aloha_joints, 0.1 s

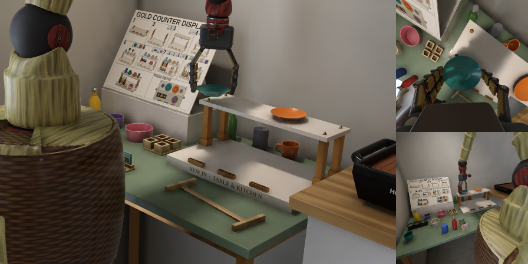R joints 14 19 29 88 1 45 -34, 601 -142 191, -1 1 -100, 33 -94 -1, 97. Torso joints 263. Base. Camera -961 -854 635, 85 41 -32, 45 -89 5
[0.249, 0.326, 0.506, 1.530, 0.010, 0.782, -0.591, 0.74, 0.263, 0.000, 0.000, 0.000]

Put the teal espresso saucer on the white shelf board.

[0.337, 0.394, 0.462, 1.432, -0.003, 0.850, -0.667, 0.71, 0.263, 0.000, 0.000, 0.000]
